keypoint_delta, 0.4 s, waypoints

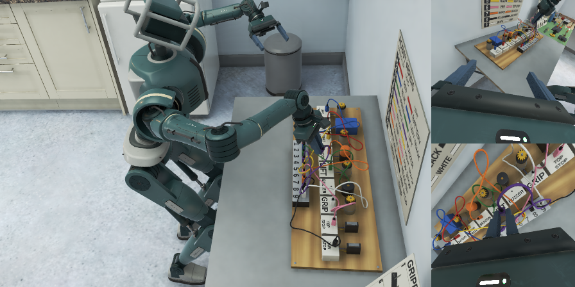R 215 1115 1153, 34 93 -9, -55 12 -83, 12. L 123 1068 1753, 43 39 -81, -88 -1 -47, 110. Base. Camera 1293, -7 67 74, 99 11 0

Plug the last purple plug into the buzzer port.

R503571468545468457564461473 L500500500
